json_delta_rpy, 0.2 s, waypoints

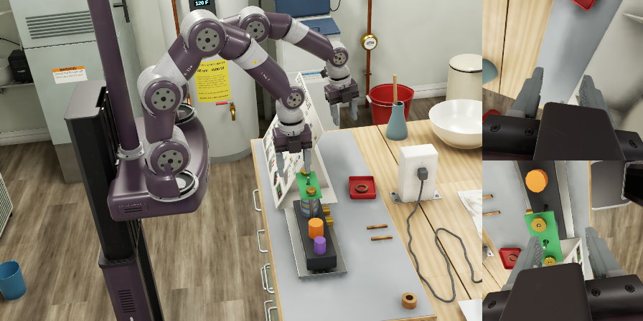R 378 -123 258, 1 0 -100, -100 -2 -1, 60. L 591 216 202, 12 0 -99, -98 -17 -12, 51. Base. Camera 221 -1419 1131, 1 84 -54, 99 -7 -9

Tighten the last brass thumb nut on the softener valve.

{"right": {"position": {"x": -1.1, "y": -0.2, "z": 0.3}, "rotation": {"roll": 0.0, "pitch": 0.1, "yaw": 0.3}}, "left": {"position": {"x": -0.5, "y": -0.4, "z": 0.3}, "rotation": {"roll": 0.2, "pitch": 0.1, "yaw": 0.3}, "grip": 0.53}, "base": {"forward": 0.5, "left": 0.6, "turn_left": 0.0}}
